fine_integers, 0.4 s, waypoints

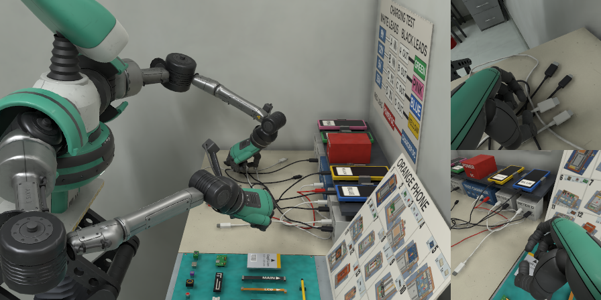R 461 -101 137, -17 63 -76, 96 27 0, 6, tips 17 31 106, 18 62 108, 6 43 74, -10 40 66, -21 39 60. L 429 433 17, 8 38 -92, 100 -2 9, 6, tips 18 -32 106, 18 -62 107, 6 -44 74, -10 -40 66, -21 -40 60. Base. Camera 503 -1185 714, -8 93 -36, 100 8 -2
46138,-10076,13718,-15273,-20106,-5661,639,1747,3143,10637,1836,6233,10765,625,4331,7430,-960,4016,6643,-2085,3907,5966,42873,43261,1749,-20408,-20442,-4912,589,1758,-3210,10630,1824,-6246,10750,627,-4353,7404,-982,-4035,6637,-2141,-3951,5955,0,0,0

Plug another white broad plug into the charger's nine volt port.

46143,-10076,13706,-15276,-20108,-5662,658,1748,3139,10638,1832,6242,10771,622,4339,7493,-970,3954,6602,-2060,3906,5967,42949,45022,1415,-19765,-20876,-4635,861,1758,-3010,10630,1724,-6446,10750,569,-4388,7397,-994,-4070,6570,-2121,-3951,5958,19,-2,-4
